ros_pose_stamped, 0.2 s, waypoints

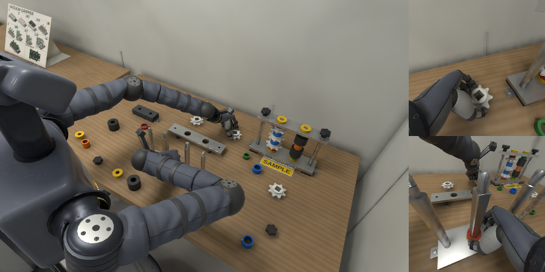R 422 102 47, 14 47 -87, 96 -28 1, 21, tips 15 22 124, 15 69 125, 6 45 62, -10 43 56, -22 42 51. L 782 86 18, 20 -44 -87, -91 -41 0, 32, tips 15 -14 124, 15 -78 125, 6 -44 65, -10 -41 58, -21 -40 52. Camera 79 -514 849, 48 55 -69, 78 -62 4
right_pose: {position: {x: 0.4221, y: 0.1021, z: 0.0475}, orientation: {x: -0.774, y: -0.581, z: -0.203, w: 0.148}}
right_gripper: {position: 0.0205}
right_thumb: {thumb_x: 0.0150, thumb_y: 0.0215, thumb_z: 0.1239}
right_index: {index_x: 0.0153, index_y: 0.0688, index_z: 0.1250}
right_middle: {middle_x: 0.0063, middle_y: 0.0453, middle_z: 0.0624}
right_ring: {ring_x: -0.0104, ring_y: 0.0426, ring_z: 0.0560}
right_little: {little_x: -0.0221, little_y: 0.0418, little_z: 0.0509}
left_pose: {position: {x: 0.7821, y: 0.0862, z: 0.0185}, orientation: {x: 0.814, y: -0.524, z: 0.210, w: 0.136}}
left_gripper: {position: 0.0325}
left_thumb: {thumb_x: 0.0151, thumb_y: -0.0136, thumb_z: 0.1244}
left_index: {index_x: 0.0151, index_y: -0.0783, index_z: 0.1252}
left_middle: {middle_x: 0.0064, middle_y: -0.0438, middle_z: 0.0652}
left_ring: {ring_x: -0.0095, ring_y: -0.0409, ring_z: 0.0576}
left_little: {little_x: -0.0212, little_y: -0.0400, little_z: 0.0524}

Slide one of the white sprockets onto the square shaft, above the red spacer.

right_pose: {position: {x: 0.4221, y: 0.1019, z: 0.0475}, orientation: {x: -0.774, y: -0.581, z: -0.203, w: 0.148}}
right_gripper: {position: 0.0194}
right_thumb: {thumb_x: 0.0150, thumb_y: 0.0205, thumb_z: 0.1239}
right_index: {index_x: 0.0153, index_y: 0.0698, index_z: 0.1250}
right_middle: {middle_x: 0.0064, middle_y: 0.0446, middle_z: 0.0632}
right_ring: {ring_x: -0.0106, ring_y: 0.0428, ring_z: 0.0557}
right_little: {little_x: -0.0214, little_y: 0.0411, little_z: 0.0508}
left_pose: {position: {x: 0.7856, y: 0.0855, z: 0.0472}, orientation: {x: 0.807, y: -0.535, z: 0.208, w: 0.139}}
left_gripper: {position: 0.0178}
left_thumb: {thumb_x: 0.0163, thumb_y: -0.0362, thumb_z: 0.1205}
left_index: {index_x: 0.0173, index_y: -0.0561, index_z: 0.1206}
left_middle: {middle_x: 0.0064, middle_y: -0.0448, middle_z: 0.0632}
left_ring: {ring_x: -0.0105, ring_y: -0.0419, ring_z: 0.0566}
left_little: {little_x: -0.0209, little_y: -0.0401, little_z: 0.0522}
